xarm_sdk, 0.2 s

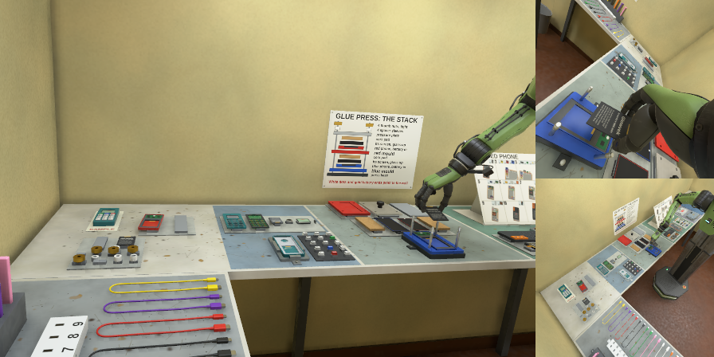R 262 -357 122, 4 -16 -99, 98 17 1, 50, tips 14 14 125, 23 79 125, 6 79 125, -10 43 57. Base. Camera 825 894 478, -2 -97 -23, -100 0 7
arm.set_servo_cartesian([261.7, -356.6, 122.5, 179.2, 9.5, 99.8])
arm.set_gripper_position(445)
arm.move_thumb(14.2, 13.6, 124.9)
arm.move_index(23.3, 78.9, 125.5)
arm.move_middle(6.4, 78.8, 124.7)
arm.move_ring(-9.8, 42.6, 56.8)
base.move(0.0, 0.0, 0.0)

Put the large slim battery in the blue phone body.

arm.set_servo_cartesian([257.3, -330.8, 127.4, 178.7, 10.5, 102.2])
arm.set_gripper_position(313)
arm.move_thumb(14.5, 21.6, 124.4)
arm.move_index(23.5, 75.1, 124.9)
arm.move_middle(6.3, 75.3, 124.0)
arm.move_ring(-9.8, 42.1, 57.2)
